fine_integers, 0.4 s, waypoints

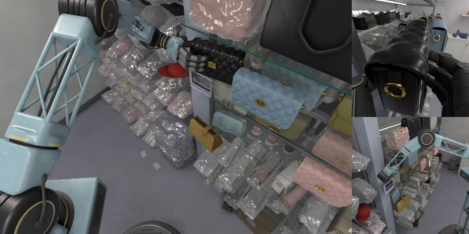R 720 -465 619, -44 -88 -19, -89 45 1, 63, tips 0 -45 175, 30 40 178, 0 41 178, -30 41 178. Camera -61 -403 1241, 60 9 -80, -1 -99 -12
72035,-46457,61925,9632,-15554,7850,6341,0,-4522,17508,3034,4009,17824,0,4149,17754,-3034,4127,17797

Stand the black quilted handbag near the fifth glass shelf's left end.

70790,-44853,61109,8488,-16162,6913,4852,0,-2142,17001,3034,2449,17483,0,2980,17537,-3034,2449,17492
